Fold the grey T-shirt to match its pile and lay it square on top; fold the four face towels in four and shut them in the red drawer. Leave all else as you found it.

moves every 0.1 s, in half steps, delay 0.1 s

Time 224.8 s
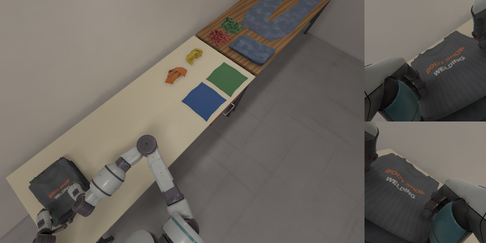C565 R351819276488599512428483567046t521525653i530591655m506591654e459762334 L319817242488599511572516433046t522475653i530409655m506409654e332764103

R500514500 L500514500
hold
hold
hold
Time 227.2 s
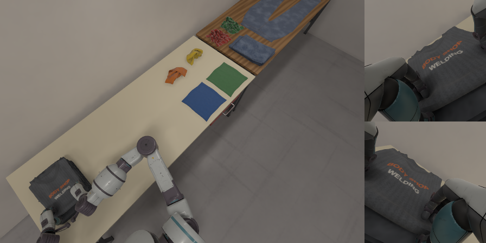C565 R350825276487598512428483567031t522534652i530585654m506588653e458767334 L318823243487599511572517433030t522464652i530415654m506413653e331767103

R495500505493500493500t500505499i500495499m500496500 L495500505495500493500t500502501i500503501m500504501
R495500505493500493500 L495500505493500493500
R495500505491500492500t500504500i500496500m500497500 L495500505493500491500i500501500m500499500
R493500505491500490500i500496500m500497500e496492497 L493500505491500490500t500494499i500504499m500502499
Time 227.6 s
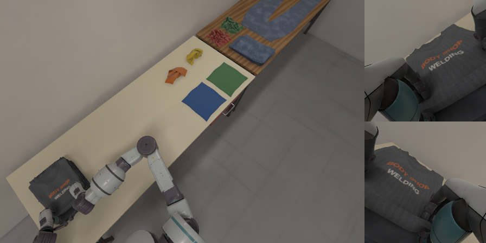C565 R349824277491599508427488568022t522540651i529581653m506584653e458767334 L317822243491599508573512432028t521466653i530418655m506417655e330766105

R493500505489500490500t500503500m500497500 L493500505489500490500t501489498i500507498m500503499
R493500505489500490500t500504499i500496499m500497500 L493500505489500490500t501489497i500507498
R495502505491500492500t500504499i500496499m500497500 L495500505491500490500i500506499m500503500
R498502502495500495500t500504499m500497500 Li500504499
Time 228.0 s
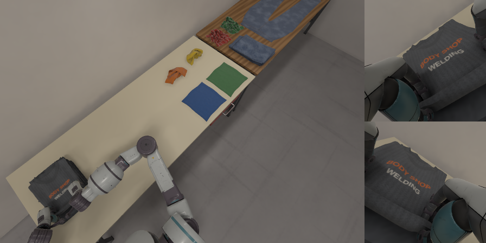C565 R349824278498600502427497568016t522542651i529578653m506581653e458766334 L316822244498600502573503432016t522457652i530423653m506419653e329764109

Ri500497500 Lt500497500m500502500
Rm500498500 L500502500i500503499
R500502500t500503500i500497500 Lm500502500
Rm500498500 Lt500497500i500504500m500502500
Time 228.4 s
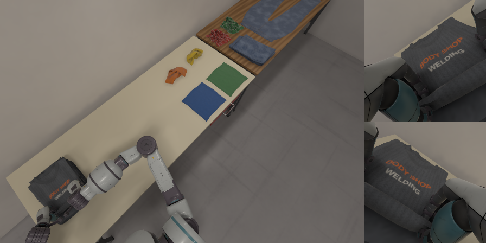C565 R348824278499600500427499568012t523545651i529575653m506579653e458766334 L316822244500600500573500432010t523454651i530426653m506421653e329764110

Rt500503499i500497499m500497500 Lt500497499
Rt500504499i500496499 Lt500496499i500504499m500503499
Rm500497500 Lt500496499i500505499
Lm500503500
Ri500496499
Rt500504499 Lt500496499m500502500
Rm500497500 Lt500495499i500505499m500502500
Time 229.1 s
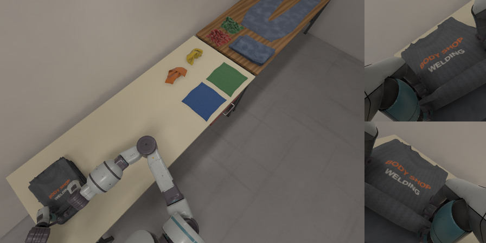C565 R348823278499600500427499568009t523546651i529574653m506576654e458766334 L316822245500600500573500432006t522452651i530428654m506424654e328764110

Ri500496499
Rt500505499 Lm500503500
Lt500494498i500506498m500503499
R503500496502500500500i500495499 L502500498502500502500m500503499
R505496495503500505500m500497499 L505496495505500505500
R510496491507500507500t500505499 L510494491507500507500
R512496490507500507500 L510494489509500510500
